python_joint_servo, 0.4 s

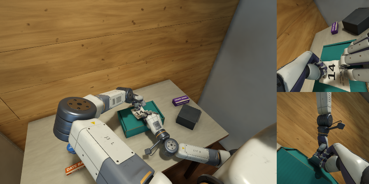R joints 8 4 -53 94 -88 -50 88, 544 48 105, 88 2 -47, 47 6 88, 0, tips 15 41 124, 22 53 125, 4 52 126, -12 47 121, -27 49 110. L joints 93 24 -121 78 110 -25 -16, 626 47 90, 0 0 -100, -53 85 0, 0, tips 15 -41 124, 21 -51 126, 4 -50 125, -12 -51 122, -27 -53 109. Torso joints 752. Base. Camera 100 296 743, 68 -32 -66, -43 -90 0
right.servo_j([0.145, 0.072, -0.927, 1.632, -1.534, -0.878, 1.534])
right.gripper.move(0.000)
right.move_thumb(0.015, 0.041, 0.124)
right.move_index(0.022, 0.053, 0.125)
right.move_middle(0.004, 0.052, 0.126)
right.move_ring(-0.012, 0.047, 0.121)
right.move_little(-0.027, 0.049, 0.110)
left.servo_j([1.616, 0.420, -2.116, 1.357, 1.922, -0.429, -0.271])
left.gripper.move(0.000)
left.move_thumb(0.015, -0.041, 0.124)
left.move_index(0.021, -0.051, 0.126)
left.move_middle(0.004, -0.050, 0.125)
left.move_ring(-0.012, -0.051, 0.122)
left.move_little(-0.027, -0.053, 0.109)
torso.move(0.752)
base.move(0.000, 0.000, 0.000)

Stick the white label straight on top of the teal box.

right.servo_j([0.146, 0.071, -0.926, 1.630, -1.533, -0.877, 1.535])
right.move_thumb(0.016, 0.050, 0.121)
right.move_index(0.020, 0.047, 0.123)
right.move_middle(0.005, 0.047, 0.123)
right.move_little(-0.027, 0.049, 0.109)
left.servo_j([1.603, 0.416, -2.112, 1.346, 1.921, -0.428, -0.280])
left.move_thumb(0.016, -0.052, 0.120)
left.move_index(0.020, -0.045, 0.124)
left.move_middle(0.004, -0.048, 0.124)
